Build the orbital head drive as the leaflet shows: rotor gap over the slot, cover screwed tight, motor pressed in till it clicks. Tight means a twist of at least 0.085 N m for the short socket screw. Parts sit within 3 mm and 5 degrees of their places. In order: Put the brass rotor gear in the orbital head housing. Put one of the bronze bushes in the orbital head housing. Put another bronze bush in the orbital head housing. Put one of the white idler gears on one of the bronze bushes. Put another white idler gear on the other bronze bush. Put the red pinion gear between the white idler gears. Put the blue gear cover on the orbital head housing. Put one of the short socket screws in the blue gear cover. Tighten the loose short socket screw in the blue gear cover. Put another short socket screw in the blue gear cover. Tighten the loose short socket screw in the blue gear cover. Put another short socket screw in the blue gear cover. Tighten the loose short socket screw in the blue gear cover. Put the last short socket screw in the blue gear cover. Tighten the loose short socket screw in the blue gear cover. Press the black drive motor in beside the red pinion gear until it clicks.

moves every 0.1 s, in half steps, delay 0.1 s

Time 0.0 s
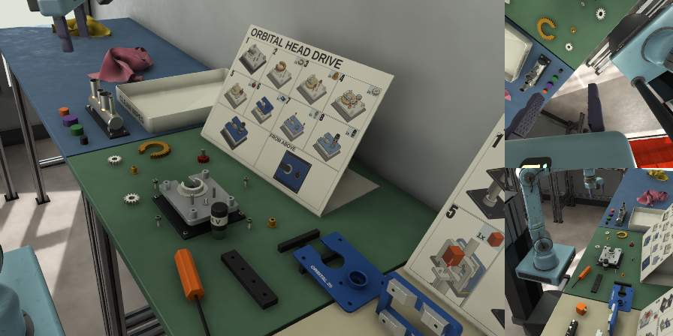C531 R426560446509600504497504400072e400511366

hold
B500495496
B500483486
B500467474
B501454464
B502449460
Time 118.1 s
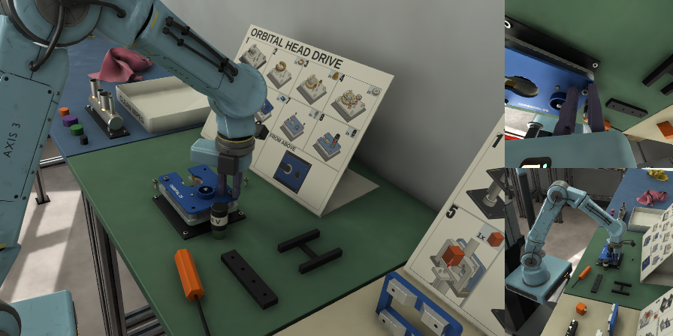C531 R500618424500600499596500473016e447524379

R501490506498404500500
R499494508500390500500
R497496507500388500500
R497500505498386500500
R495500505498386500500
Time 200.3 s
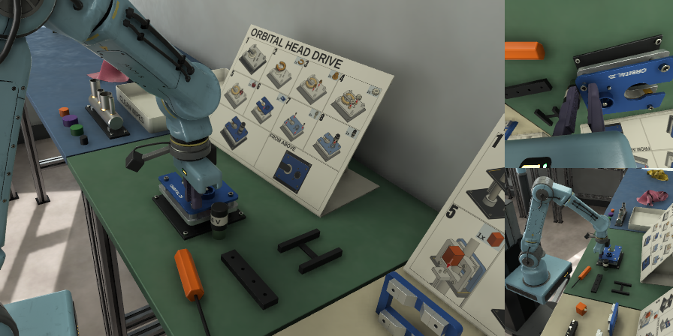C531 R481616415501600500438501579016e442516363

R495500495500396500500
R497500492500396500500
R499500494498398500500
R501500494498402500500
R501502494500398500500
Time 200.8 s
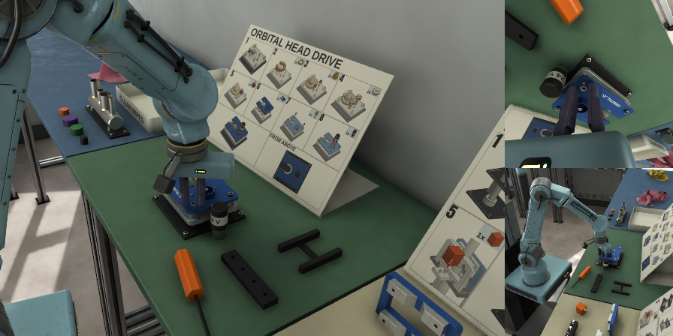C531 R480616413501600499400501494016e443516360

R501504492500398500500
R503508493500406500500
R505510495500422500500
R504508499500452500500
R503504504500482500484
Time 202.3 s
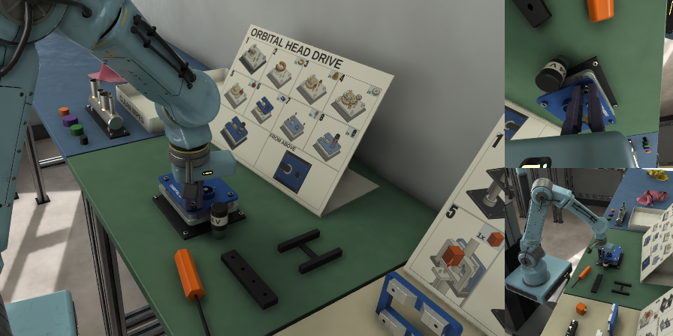C531 R481618413501600500403501475009e446517360

R498500502500604500500
R500500502500606500500
R500500502500606500500
R500500502500606500500
R500500502500604500500
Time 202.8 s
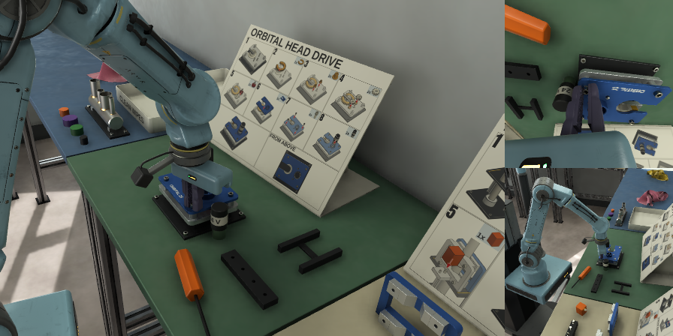C531 R482618414501600500425501566009e443517362

R502500502500606500500
R502500500502604502500
R502500500502606502500
R502500500500608500500
R502500500500610500500
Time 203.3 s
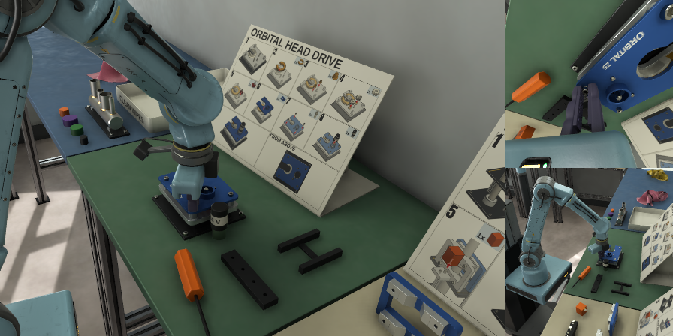C531 R483618414501600499515501599009e441517365

R502500498502608500500
R502500498502610500500
R502500498502610502500
R500500498502608502500
R499500496502610500500
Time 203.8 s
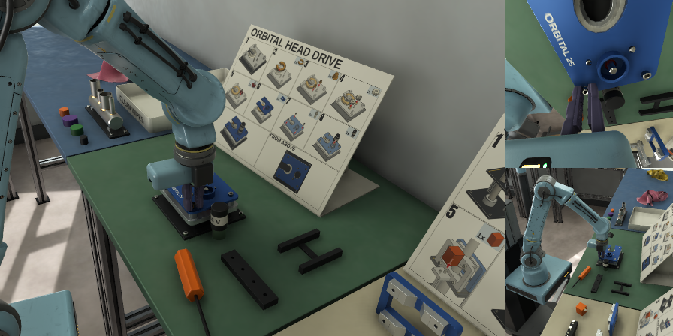C531 R483618414500600499592500539009e439517367

R499500496502602500500
R499500496502588500500
R500500498500562500500
R500500500500528500500
R500500500
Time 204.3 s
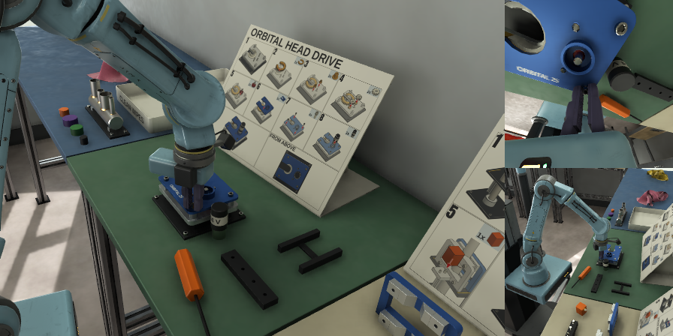C531 R483618413500600499594500465009e437517369

hold
hold
R500500500500500500510
R500500500500500500507
hold
hold
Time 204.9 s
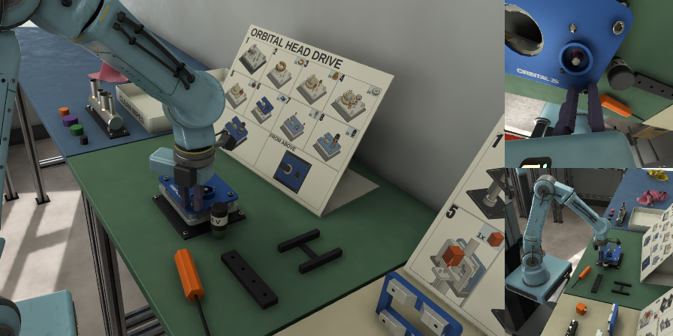C531 R483618413500600499593499464016e436517369

R500496500500484500500
R504492501500456500500
R505490503500428500500
R503490506500406500500
R499494506498398500500
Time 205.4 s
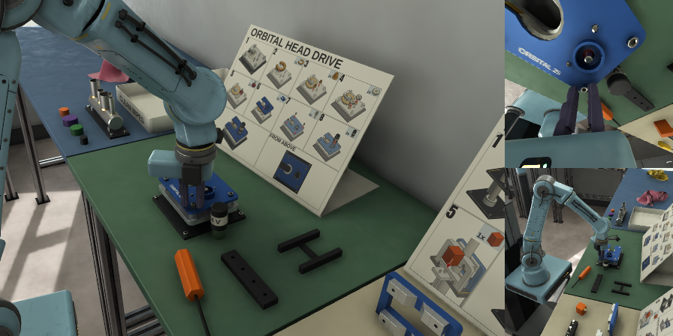C531 R484617413501600500600499503016e437517368

R499498506498396500500
R497500507498394500500
R497500505498394500500
R495500505498394500500
R494500503500394502500
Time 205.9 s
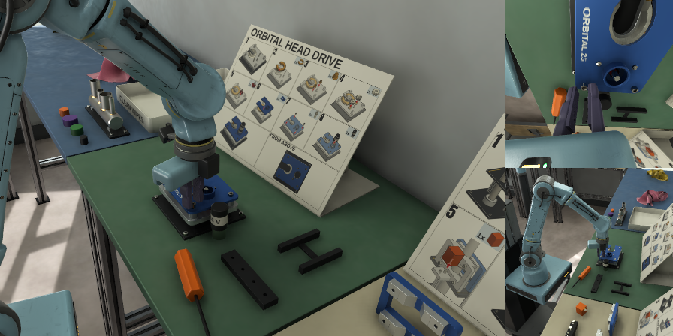C531 R483616415501600499552500585016e440517366

R492500501500396502500
R492500499498394500500
R492500499498394498500
R494500499500394500500
R495500497500392500500
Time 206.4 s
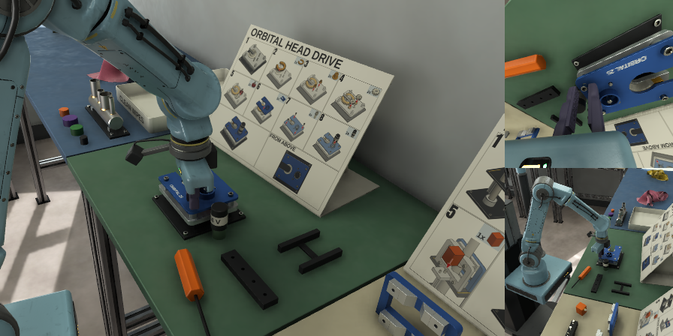C531 R481616415501600499458501591016e441517364

R497500494500396500500
R495498495498394500500
R497498494498398500500
R499500494500396500500
R501500492500398500500
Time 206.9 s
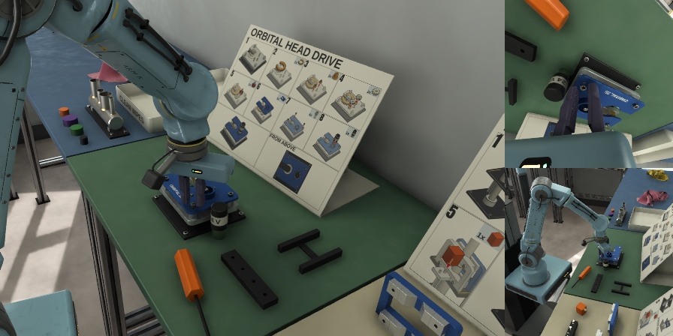C531 R480616414501600499401501515016e443516361

R501500494500398500500
R501500494500398500500
R503500493500400500500
R505500495498398500500
R506502497498400500500
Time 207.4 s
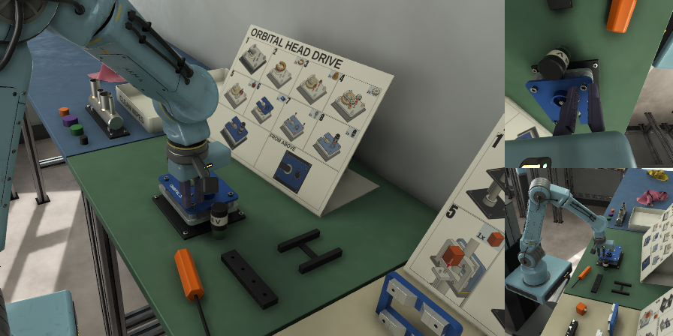C531 R481616412501600500431501428016e444516358

R506506497500402500500
R506508497500412500500
R504510499500428502500
R503508504500460502500
R501504504500484500484
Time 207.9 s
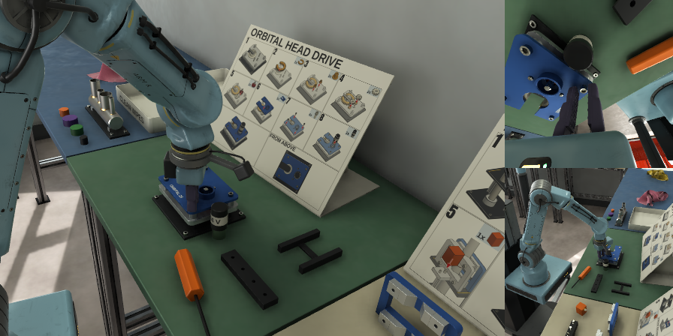C531 R482618412501600500502500400016e448517356

R501500504
hold
hold
R500500500500506500500
R500500498500532500500
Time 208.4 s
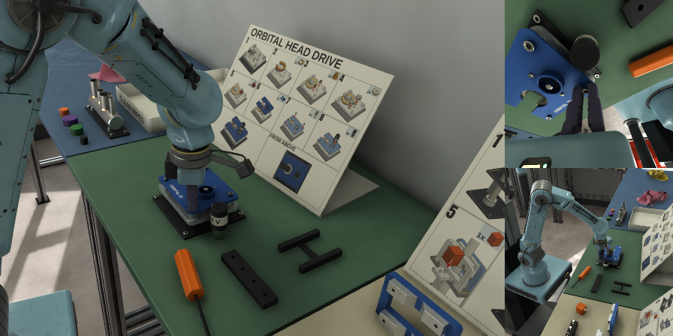C531 R482618412501600500505500400009e449517357

R498500498500560500500
R498500500500582500500
R496500501500594500500
R496500501500600500500
R496500501500602500500
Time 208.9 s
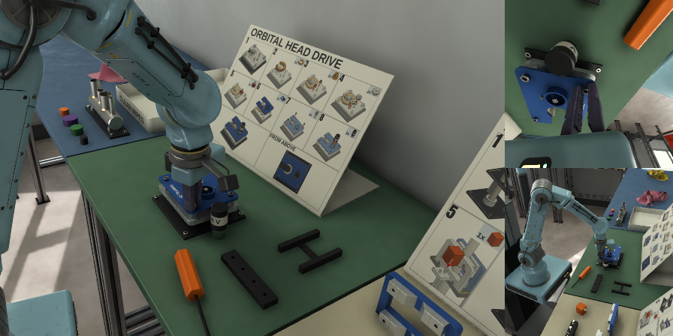C531 R481618413501600500442500418009e447517358

R498500500500602500500
R498500502500600498500
R498500502500604498500
R498500502500604500500
R498500502500606500500
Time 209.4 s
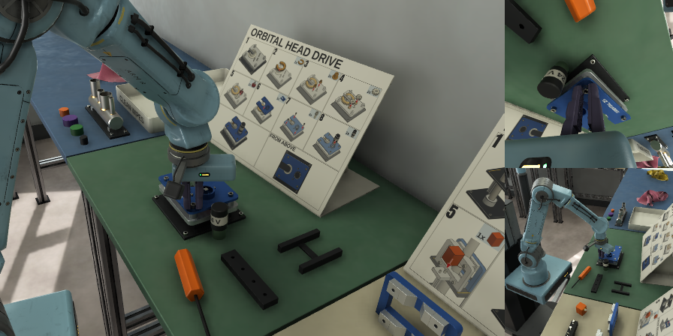C531 R481618414501600500400501500009e444517361

R500500502500606500500
R500500502500608500500
R500500502500604502500
R500500502500606502500
R502500500500606500500
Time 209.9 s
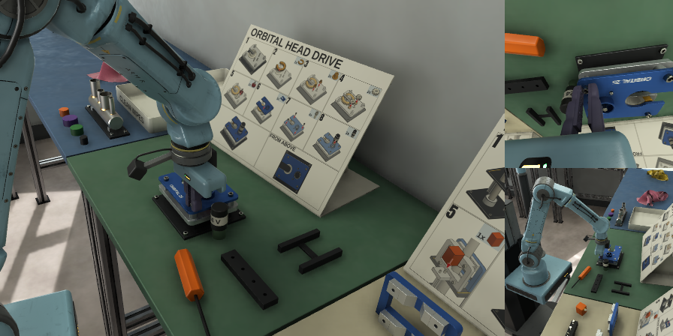C531 R482618414501600499446501584009e443517364

R502500500500604500500
R502500500502604500500
R502500500502608500500
R502500500502608500500
R502500498502606502500
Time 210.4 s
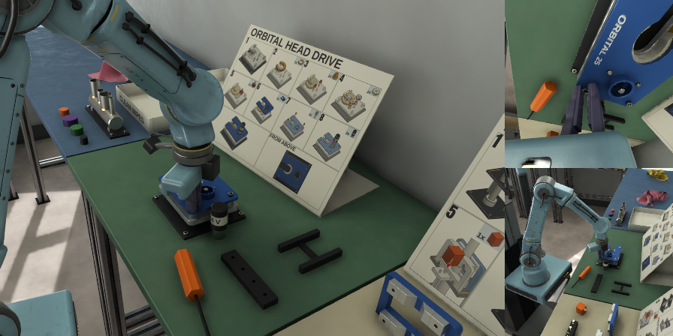C531 R483618414501600499542500591009e440517366

R502500498502604502500
R500500498502606500500
R500500498500606500500
R500500498502604500500e484500513
R500500498502598500500
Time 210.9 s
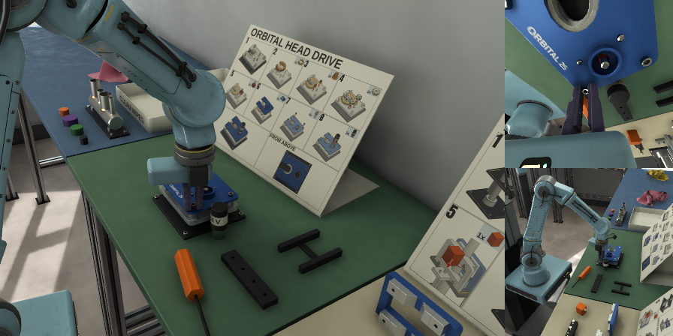C531 R483618413500600499599500516009e438517368

R500500498502584500500
R500500498502556500500
R500500500500524500500
R500500500500506500500
hold
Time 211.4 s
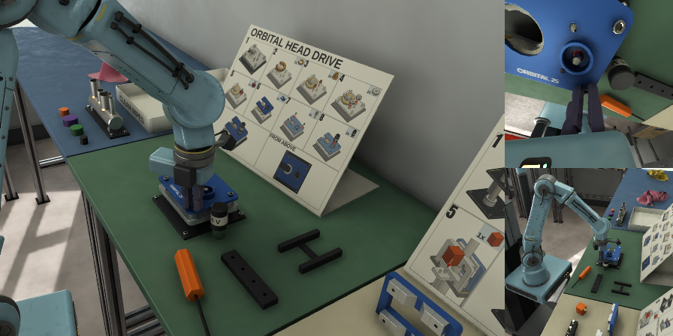C531 R483618413500600499593499463009e435517370

R500500500500500500510
R500500500500498500508
hold
hold
hold
R500496502500482500500
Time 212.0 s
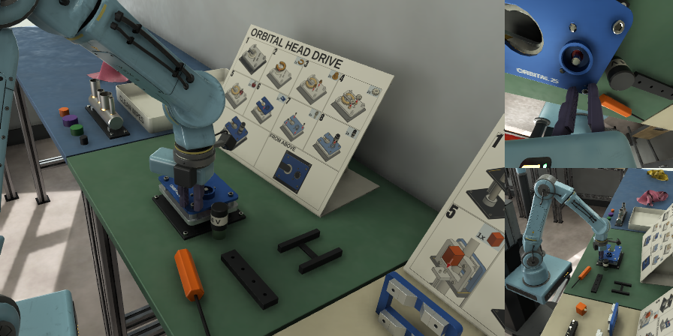C531 R483618413500600499593499464017e435517370

R504492501500452500500
R505490503500422500500
R503490506498404500500
R499494506498396500500
R499498506500394500500
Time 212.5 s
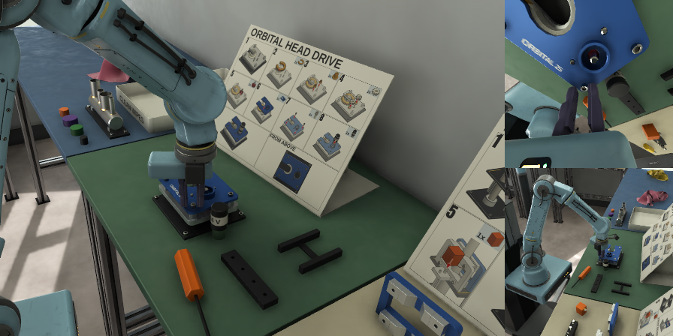C531 R484616414501600499599500516017e437517368

R497500507500394500500
R495500507498392500500
R495500505498392500500
R494500503498394500500
R492500501498390500500
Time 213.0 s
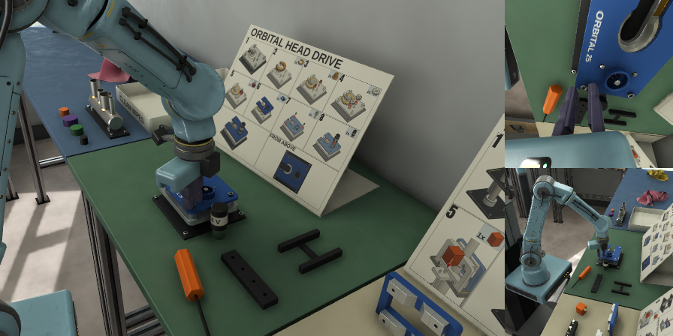C531 R483616415501600499540500592017e439517366

R492500499500392500500
R493500497500392500500
R495500497498396500500
R495500497498396500500
R495500497500396500500
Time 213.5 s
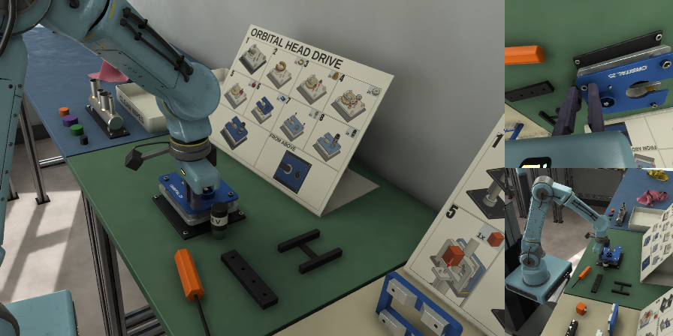C531 R481616415501600499444501583017e441516363

R495498495500396500500
R497498494500398500500
R499500492500398500500
R499500492498400500500
R501500494498400500500
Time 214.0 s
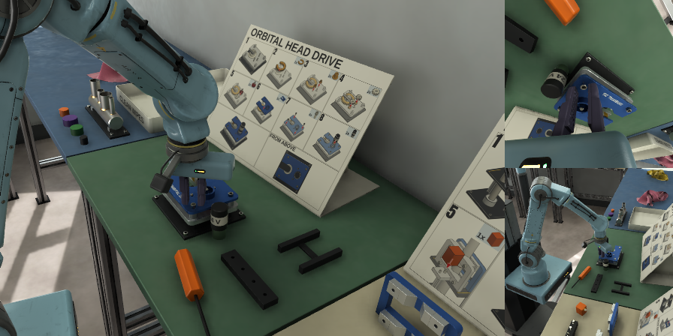C531 R480616413501600500400501499017e442516360

R503500495500398500500
R503500495500394500500
R503500495500398500500
R505502495500396500500
R508504497500398500500
